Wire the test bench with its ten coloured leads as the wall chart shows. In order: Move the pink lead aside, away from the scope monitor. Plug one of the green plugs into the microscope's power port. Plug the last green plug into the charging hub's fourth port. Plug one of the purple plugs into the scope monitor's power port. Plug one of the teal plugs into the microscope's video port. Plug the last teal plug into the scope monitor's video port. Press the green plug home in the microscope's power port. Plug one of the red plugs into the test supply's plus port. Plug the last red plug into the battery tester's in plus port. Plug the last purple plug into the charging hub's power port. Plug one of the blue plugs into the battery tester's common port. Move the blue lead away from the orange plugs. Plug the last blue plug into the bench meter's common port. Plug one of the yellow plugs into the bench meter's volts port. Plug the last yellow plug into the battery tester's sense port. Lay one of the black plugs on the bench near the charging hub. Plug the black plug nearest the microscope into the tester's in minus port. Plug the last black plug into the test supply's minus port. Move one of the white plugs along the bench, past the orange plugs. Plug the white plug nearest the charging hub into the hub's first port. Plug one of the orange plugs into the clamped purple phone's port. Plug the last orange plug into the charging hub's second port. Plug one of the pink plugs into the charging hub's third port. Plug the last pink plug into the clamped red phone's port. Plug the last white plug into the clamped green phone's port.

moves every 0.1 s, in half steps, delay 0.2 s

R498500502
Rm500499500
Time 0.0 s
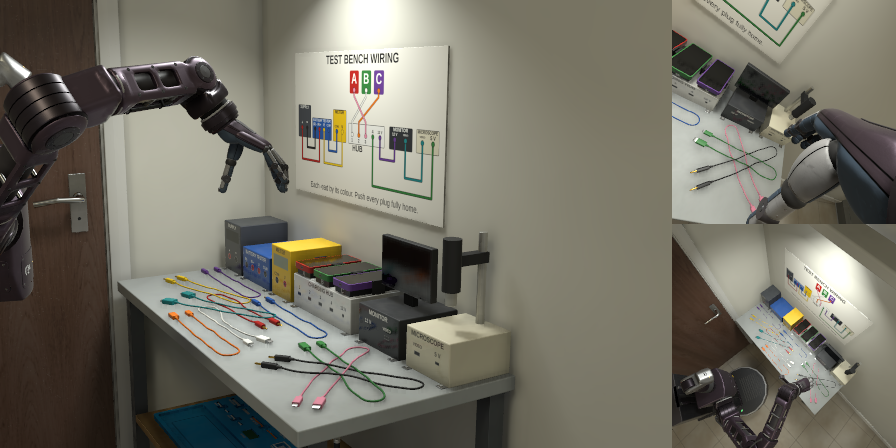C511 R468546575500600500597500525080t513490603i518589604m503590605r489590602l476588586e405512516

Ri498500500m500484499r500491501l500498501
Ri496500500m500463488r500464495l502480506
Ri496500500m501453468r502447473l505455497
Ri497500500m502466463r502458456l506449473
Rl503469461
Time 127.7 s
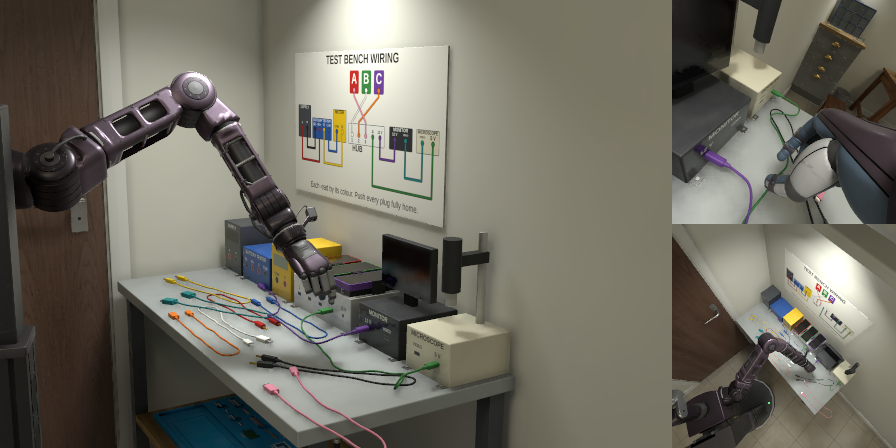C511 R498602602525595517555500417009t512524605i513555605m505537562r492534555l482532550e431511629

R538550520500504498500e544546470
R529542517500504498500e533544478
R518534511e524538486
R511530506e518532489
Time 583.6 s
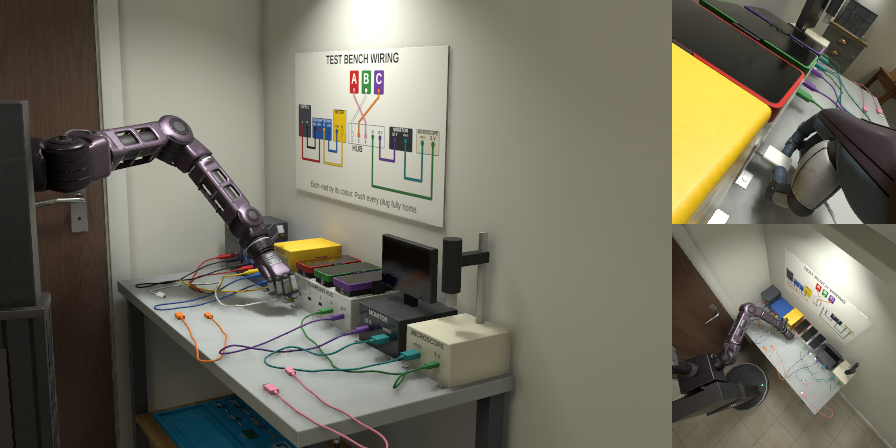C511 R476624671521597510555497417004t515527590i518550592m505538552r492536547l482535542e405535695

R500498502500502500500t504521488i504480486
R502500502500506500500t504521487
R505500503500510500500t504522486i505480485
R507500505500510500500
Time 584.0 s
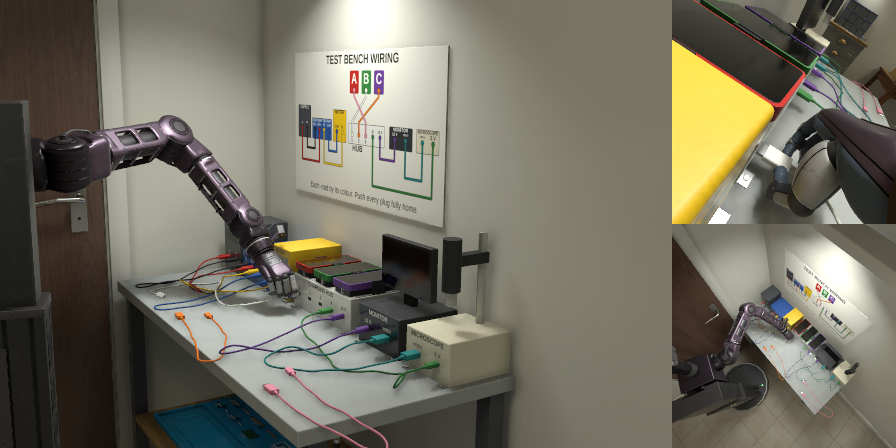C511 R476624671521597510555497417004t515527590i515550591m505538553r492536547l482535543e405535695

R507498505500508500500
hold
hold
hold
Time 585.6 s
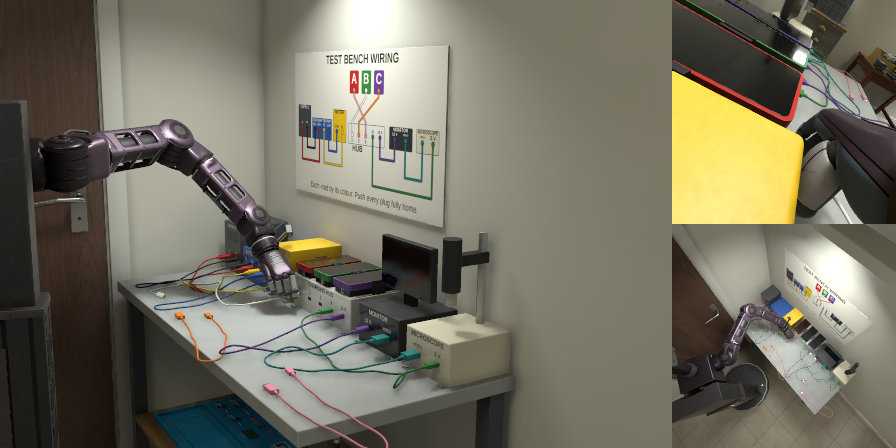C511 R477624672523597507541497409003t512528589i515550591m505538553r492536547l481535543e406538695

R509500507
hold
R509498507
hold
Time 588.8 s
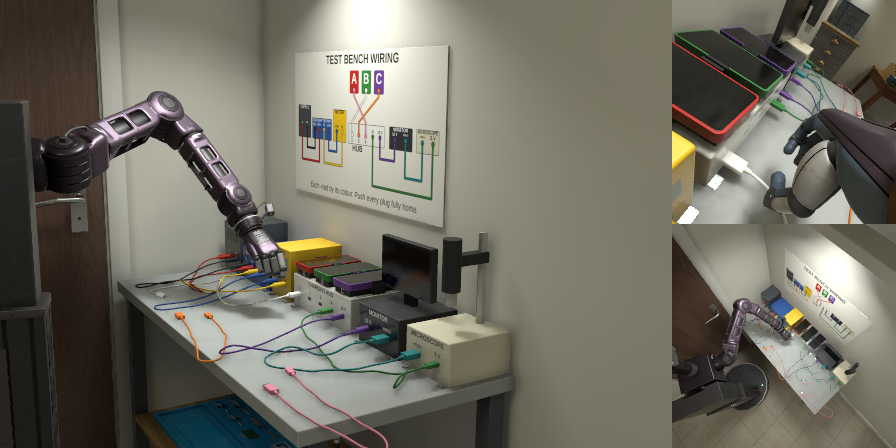C511 R468609667521597511554498416012t514522590i514557591m505536562r492534555l482533549e400520695

hold
hold
hold
hold
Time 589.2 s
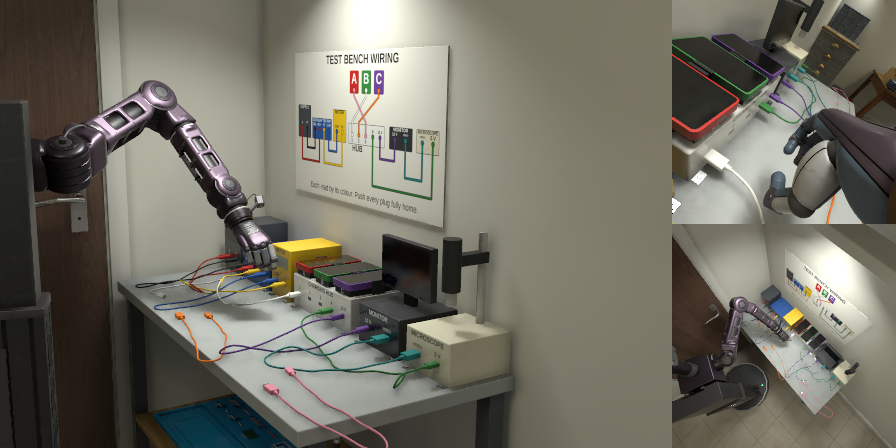C511 R464605664521597511555497417012t514522590i514557591m505536562r492534555l482533550e397516694

B494500500
B483499500
B470498500
R501498492502500500500 B458497500
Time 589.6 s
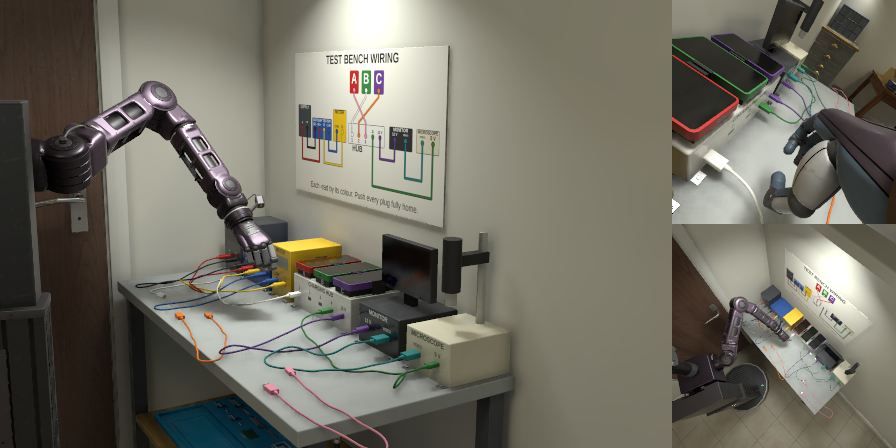C511 R465605664521597510555497417012t514522590i514557591m505536562r492534555l482533550e397516694

R501498492 B449497499
B442497499
B437496500
B434496500
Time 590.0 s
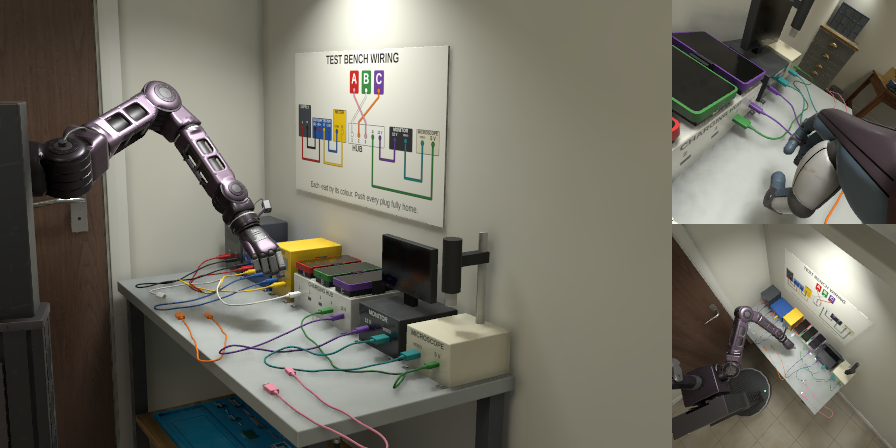C511 R471605645521597511555497417012t514522590i514557591m505536562r492534555l482533550e403516678

B435496499
B438496499
B444496500
B451497500
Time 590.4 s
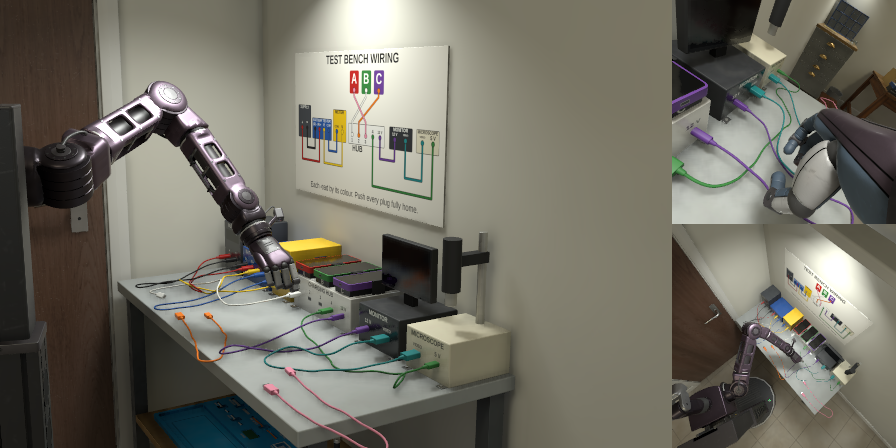C511 R480605618521597511555497417012t514522590i514557591m505536562r492534555l482533550e411516652

B461498500
B471498500
B484499500
hold
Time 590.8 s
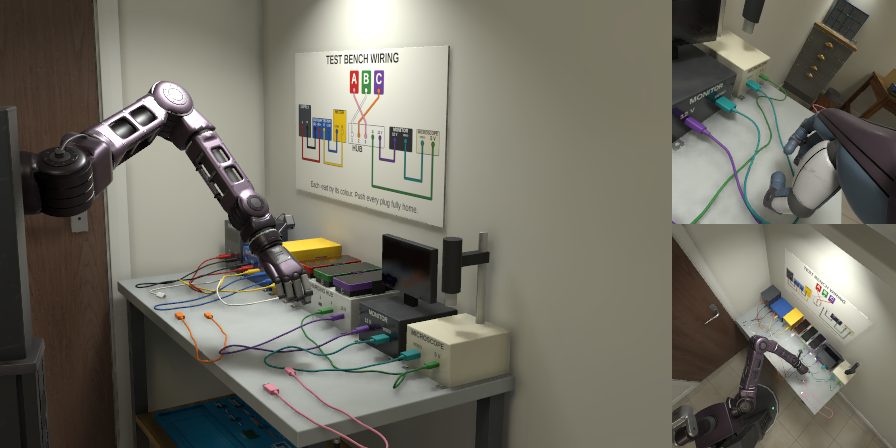C511 R486605599521597511555497417012t514522590i514557591m505536562r492534555l482533550e418516631

hold
hold
hold
hold
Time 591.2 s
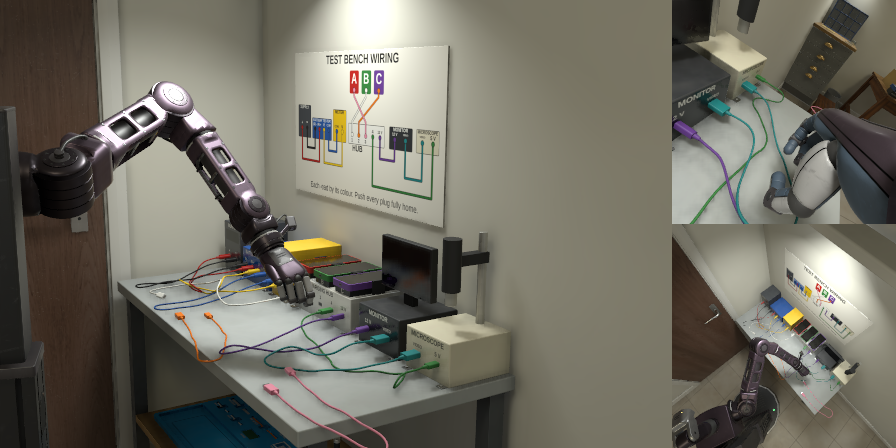C511 R487605598521597511555497417012t514522590i514557591m505536562r492534555l482533550e419516628

R498498502500498500500
R490496526498484500500
R473494567496458503500
R446490615495430505500
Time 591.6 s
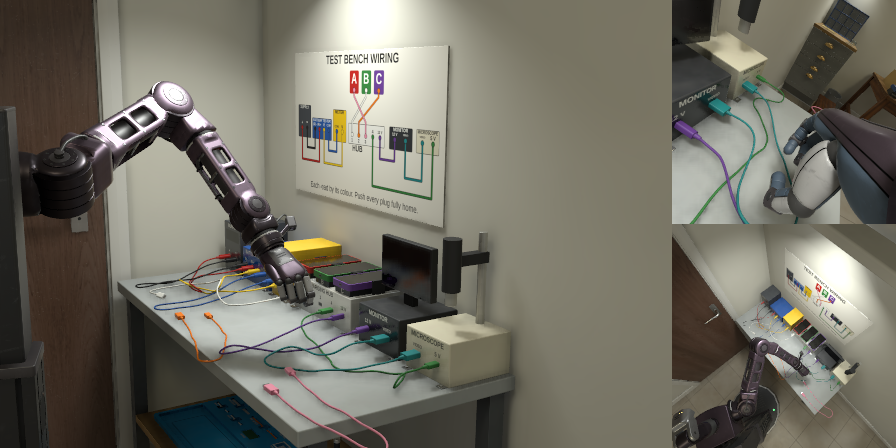C511 R487605598521597511555497417012t514522590i514557591m505536562r492534555l482533550e419516628

R416486650493404505500
R382486664491388506500
R353490661489378506500
R340494634489384506500
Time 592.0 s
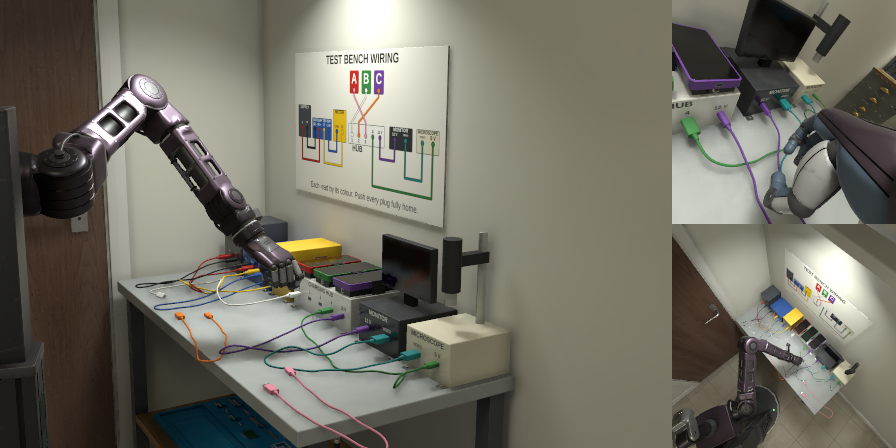C511 R474603623511598515591496459012t514522590i514557591m505536562r492534555l482533550e406513631

R348496599490400504500
R380498561492424503500
R426500531496454503500
R469500509498482502500
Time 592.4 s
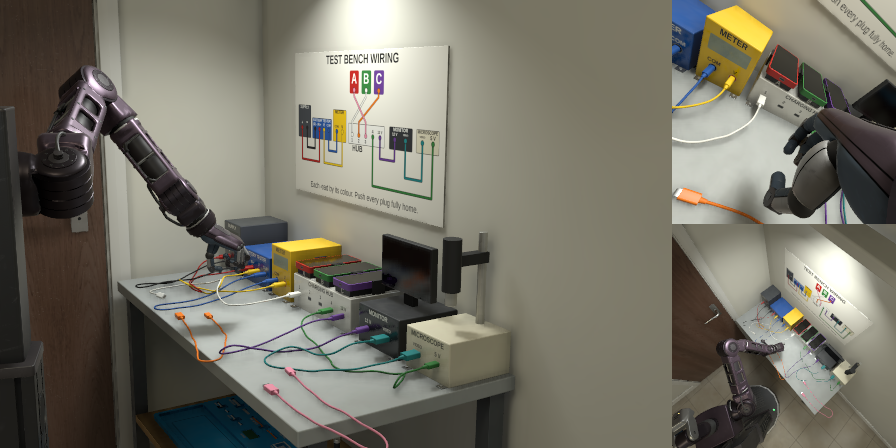C511 R442602648498600509594498534012t514522590i514557591m505536562r492534555l482533550e382509629

R492500501500496502500
hold
R500498498
hold
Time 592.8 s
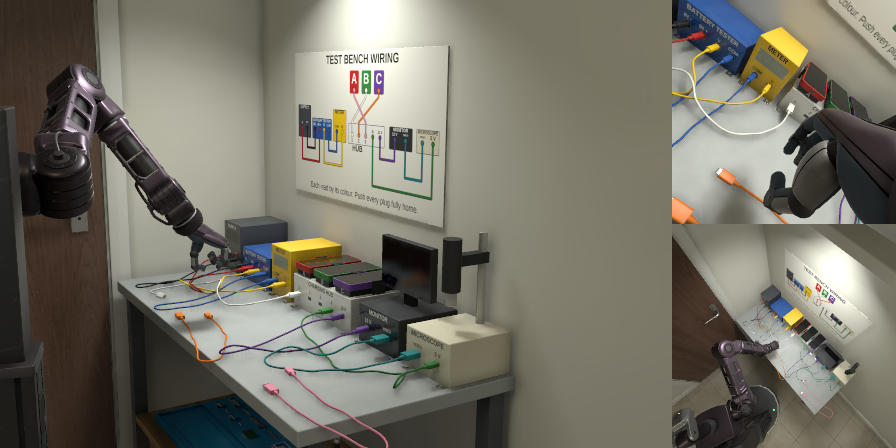C511 R436603650496600507589500546012t514522590i514557591m505536562r492534555l482533550e376508628

hold
R500534498
R500570498
R500590498
R500584498
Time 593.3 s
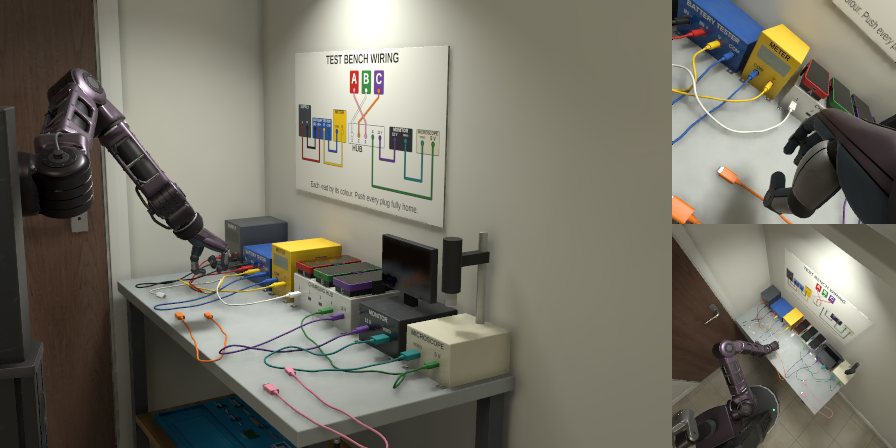C511 R436605650496600508589500546012t514522590i514557591m505536562r492534555l482533550e376510629

R497552496
hold
hold
hold
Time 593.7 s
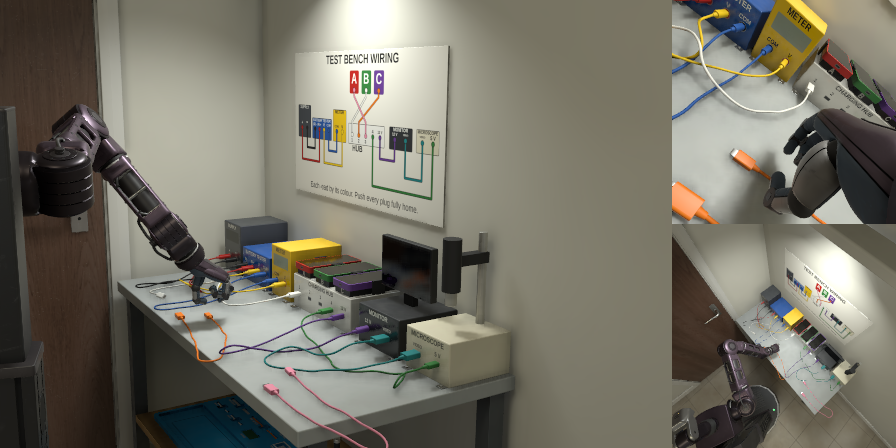C511 R436621650496600508589500546012t514522590i514557591m505536562r492534555l482533550e375527635

R500498498
R497510507
R490528522
R486540527500502500500
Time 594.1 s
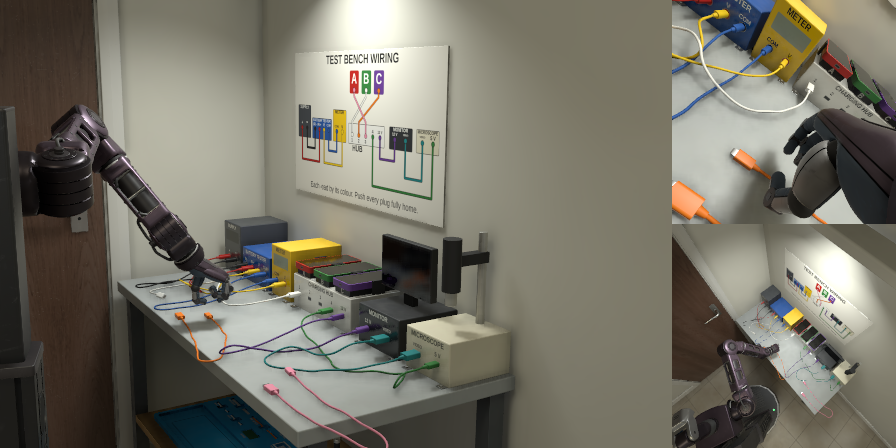C511 R436621650496600508589500546012t514522590i514557591m505536562r492534555l482533550e375527635

R489542518
R495534507
R498526500
R498516498
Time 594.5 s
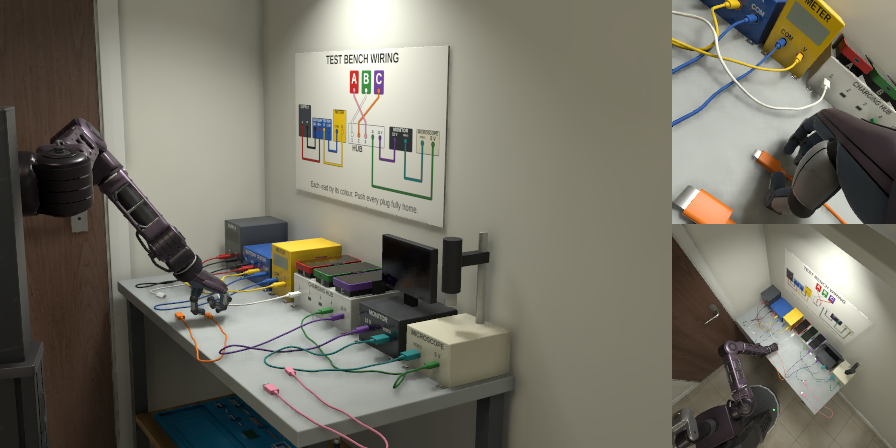C511 R434628655496600508589500545012t514522590i514557591m505536562r492534555l482533550e373534635

hold
R500506498t500504501i500496501
hold
Ri500496501
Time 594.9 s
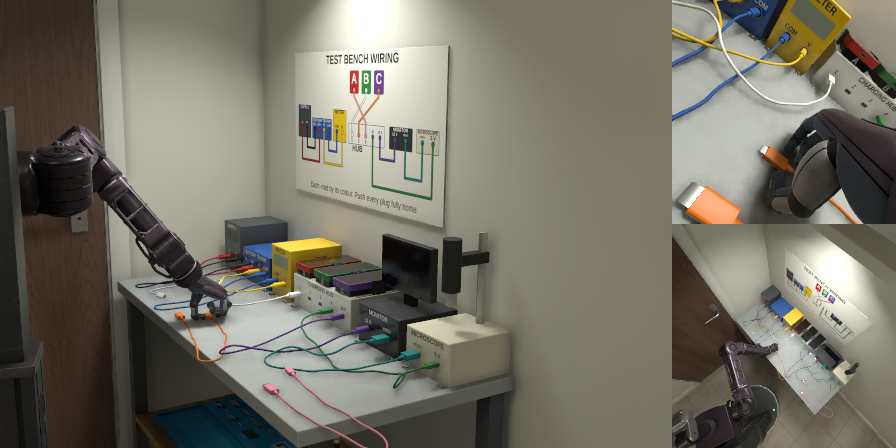C511 R434631655496600508589500545012t514522590i515557591m505536562r492534555l482533550e373538636

R498506498i500496501
Ri500496501
Rt500498501i500496501
Ri500496501
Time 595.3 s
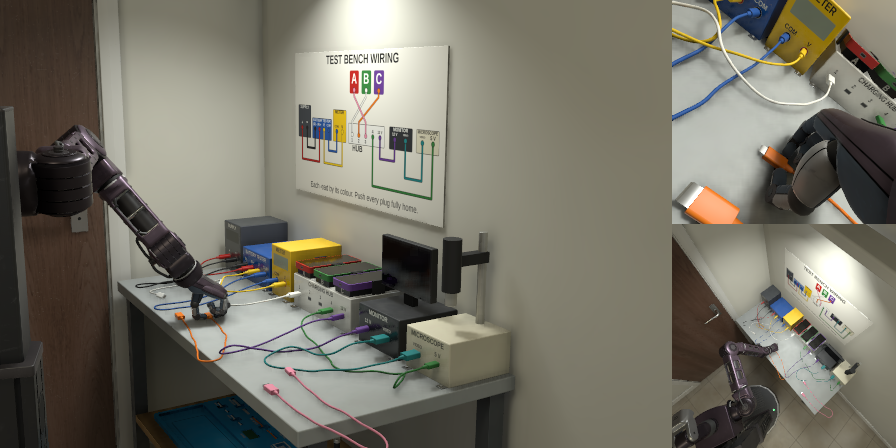C511 R434631655496600508589500545007t514525590i515553591m505536562r492534555l482533550e373538636

Ri500496501
Ri500496501
Rt501503499i501497499
Rt502512495i502491494m500500498r500500498l500500498
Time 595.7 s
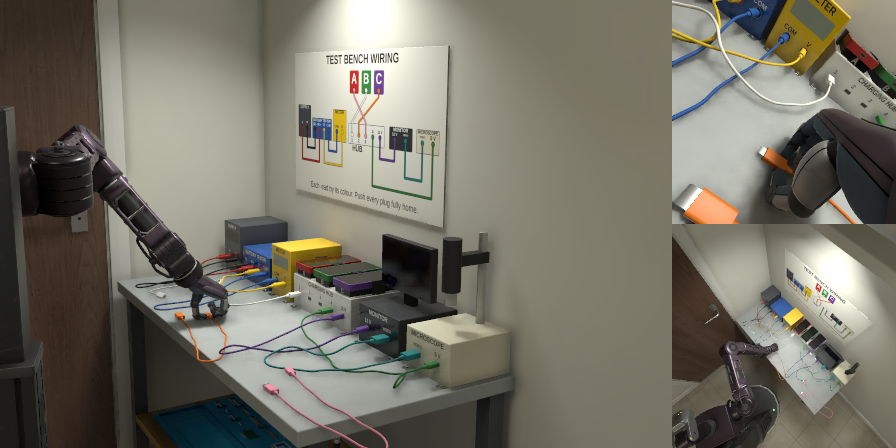C511 R434631655496600508589500545005t514524590i515549591m505536562r492534555l482533550e373538636

Rt502519491i503485490m500500497
Rt502519490i503484489r500500497
Rt502519491i503483489m500500497l501500498
Rr500500498
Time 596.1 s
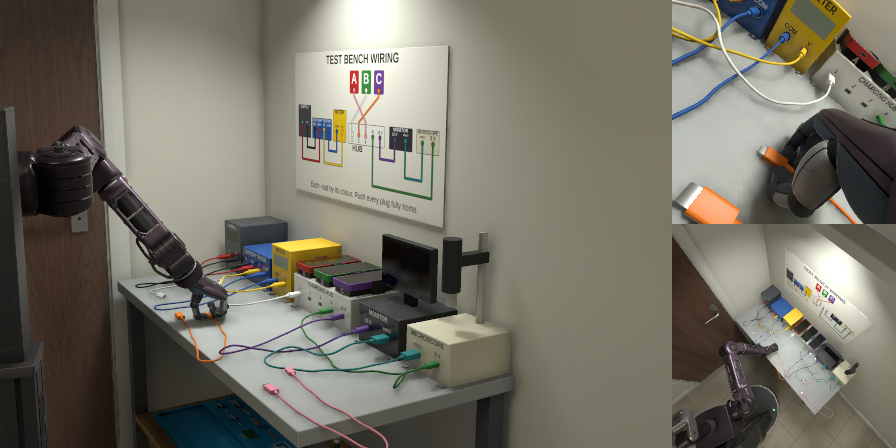C511 R434632655496600508589500545002t515527589i516547590m505536560r492534554l482533549e373538636

Rm500500497r500500498l500500498
Rr500500498l500500498
R498502500
R500486502m500500498r500500498l500501498
R505464503
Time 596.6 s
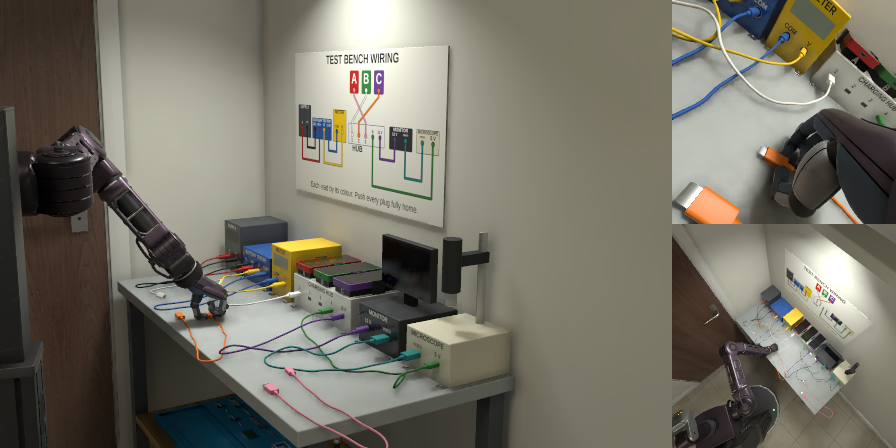C511 R434632655496600508589500545001t514528589i516547590m505536557r492533551l482533546e373538636

R511438504e517434495
R514422502t504518490m500501498r500501499l500501499e523416490
R520406501500506500500e532402483
R530402499502512502500
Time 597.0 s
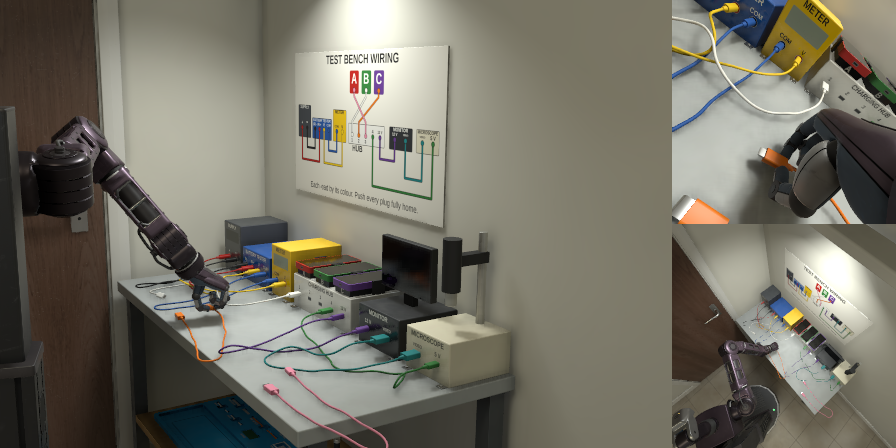C511 R435625656496600508589500545001t513528589i516547591m505536554r492533549l482534544e375531635

R541418489504524501500
R547442480504532501500r499501499
R549458476504538501500
R548464474506540501500
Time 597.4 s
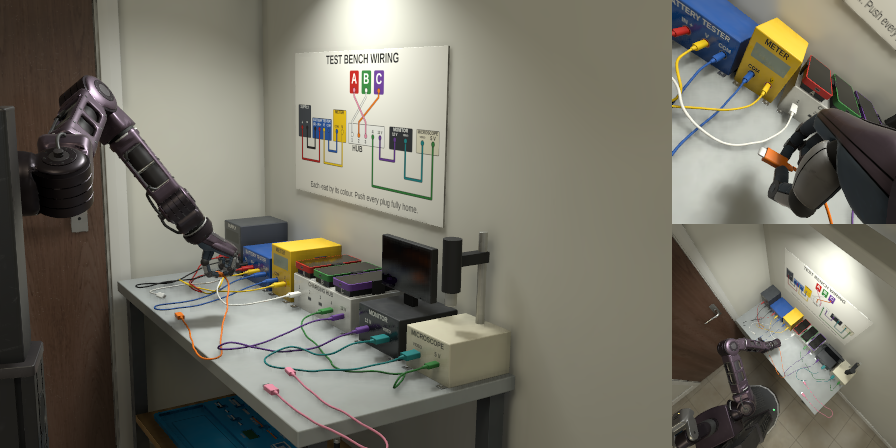C511 R440608656496599509592500540001t514528589i516547591m505537553r492534548l482535543e381512631

R548468474506538501500
R546468474506538501500
R546470474506538499500
R546470474506538499500
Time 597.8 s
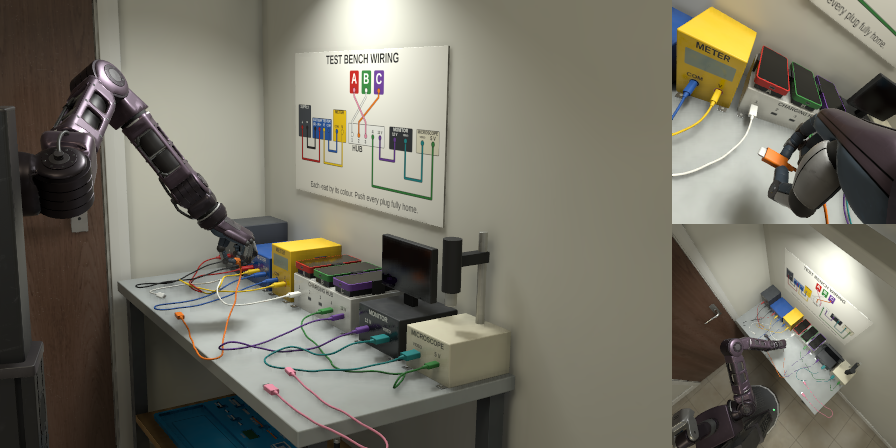C511 R451600652498599514599500514001t514528589i516547591m505537553r491535547l482535543e388505628

R544470474506538499500
R544472472504538497500
R539480469504538497500
R533486468502538498500
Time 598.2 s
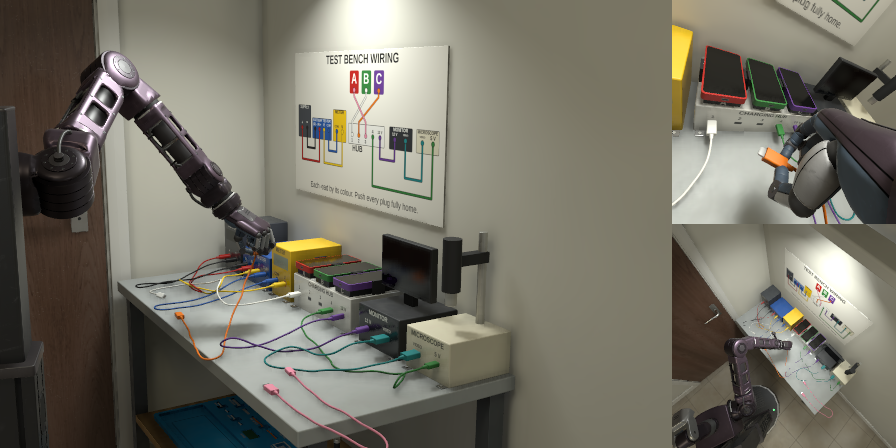C511 R462593646503598519599501484001t514528589i516547591m505537553r491535547l482535543e394501626

R529494465500540498500
R526498463497540496500
R524500461497538496500
R522500462498538498500
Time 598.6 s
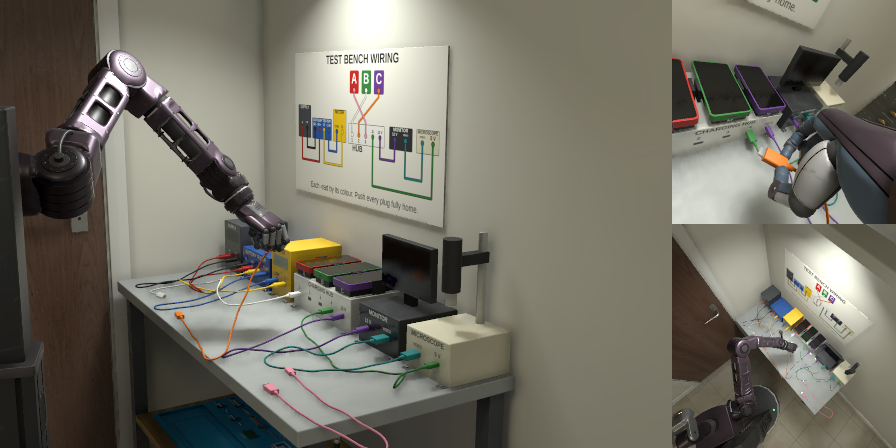C511 R470590640509598518590500457001t514528589i516547591m505537553r491535547l482535543e397502626

R524500461498540498500
R524500463498538498500
R524502463498538498500
R524506463498538498500
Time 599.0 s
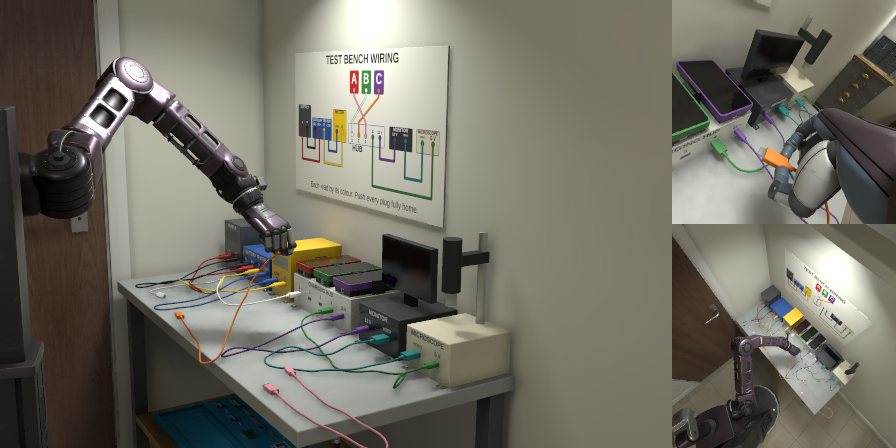C511 R476590632515598513575498434001t514528589i516547591m505537553r491535547l482535543e400505628

R532526470496536499500
R537552480496530499500
R538574496498518500500
R530576507
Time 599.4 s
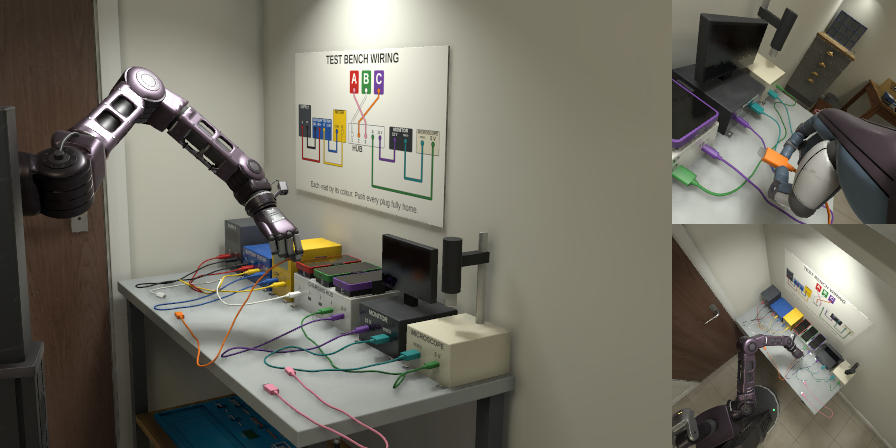C511 R481592626518598508557496418001t514528589i516547591m505537553r491535547l482535543e407511629

R515550508t505518490i504483488r500501499
hold
hold
hold
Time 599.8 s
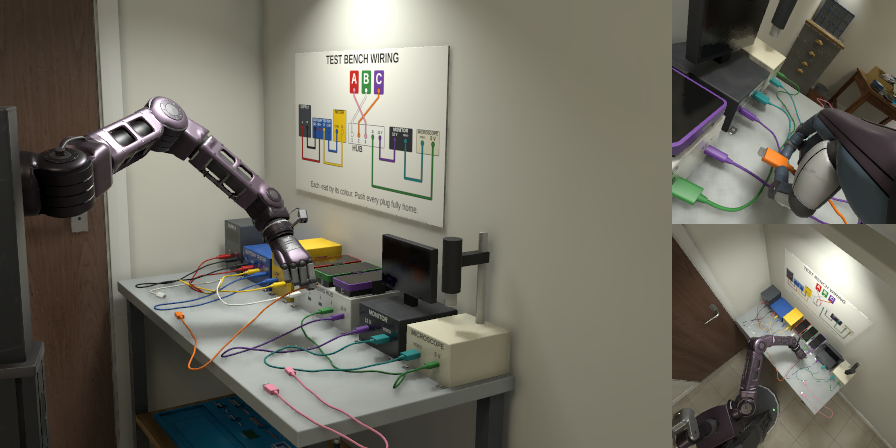C511 R488607625519598504547494412001t514528589i516547591m505537553r491535547l482535543e415524632

hold
hold
R516502510500498500500
R531504517500496500500
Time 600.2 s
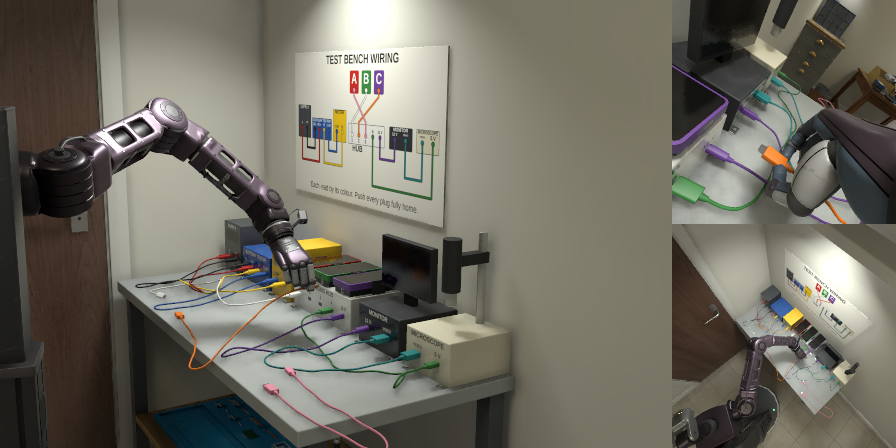C511 R488607625519598504547495412001t516528590i516547591m505537553r491536547l482535543e415524632

R536504518500494500500
R527502516502494500500
R520500513502496500500
R515500508
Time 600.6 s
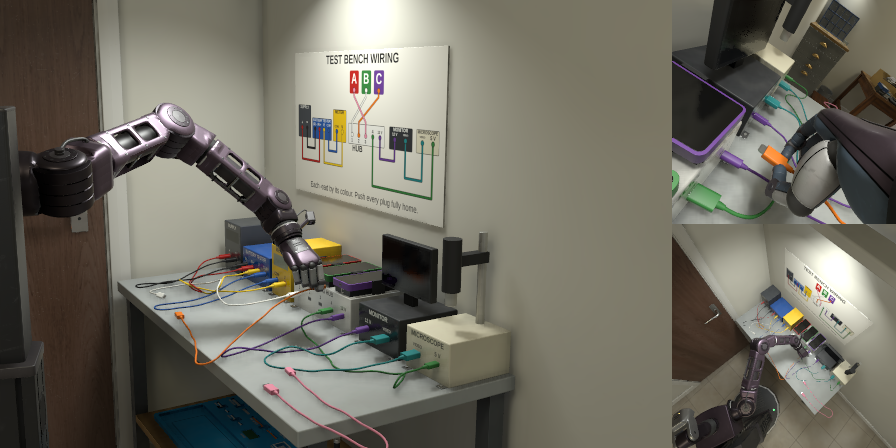C511 R492608628519598504549494413001t516528590i516547591m505537553r491536547l482535543e419527631

R509500505500498500500
hold
hold
hold
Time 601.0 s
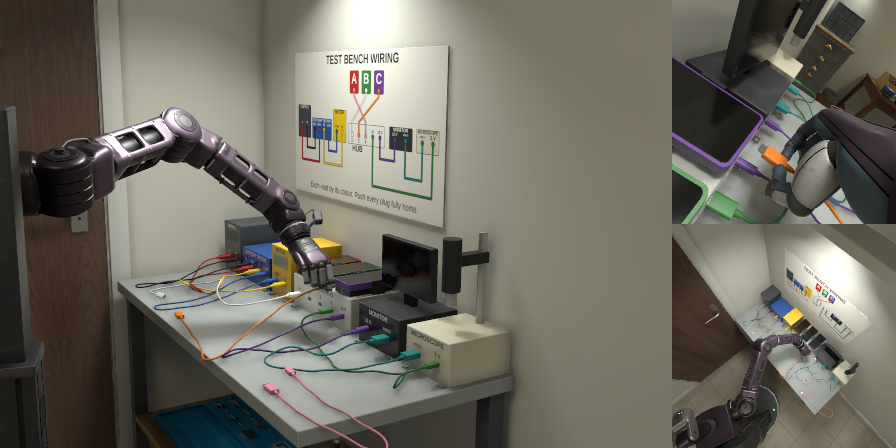C511 R497608631518598505551495414001t516528590i516547591m505537553r491536547l482535543e422529630

R505498503
R511498506500498500500
R513498506500496500500
R511498504
hold
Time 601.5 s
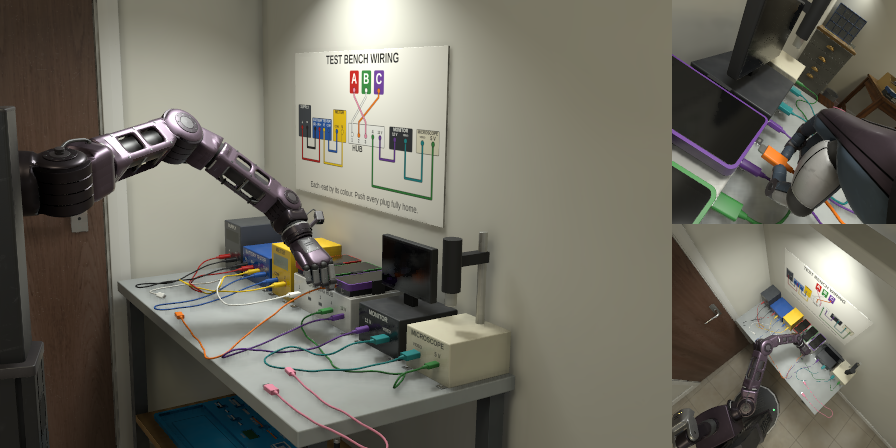C511 R498608632518598506552495415001t516528590i516547591m505537553r491536547l482535543e423529630

hold
hold
hold
Rt502520488i505481485
